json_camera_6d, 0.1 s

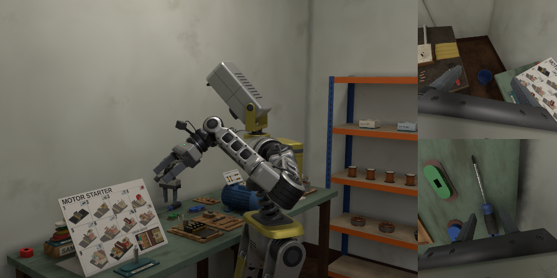R -204 329 2371, 1 99 14, -83 -7 56, 50. L -138 104 1325, -74 65 -17, -33 -13 93, 110. Base. Camera 717, 0 -99 -14
{"right": {"position": [-0.204, 0.329, 2.371], "rotation": [-0.565, 0.122, -0.816, -0.825, -0.070, 0.560], "gripper": 0.050}, "left": {"position": [-0.138, 0.104, 1.325], "rotation": [-0.584, -0.749, -0.312, -0.330, -0.132, 0.935], "gripper": 0.110}, "base": [0.000, 0.000, 0.000]}

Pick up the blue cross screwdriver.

{"right": {"position": [-0.205, 0.349, 2.374], "rotation": [-0.554, 0.121, -0.823, -0.832, -0.077, 0.549], "gripper": 0.050}, "left": {"position": [-0.138, 0.104, 1.325], "rotation": [-0.584, -0.749, -0.312, -0.330, -0.132, 0.935], "gripper": 0.110}, "base": [0.000, 0.000, 0.000]}
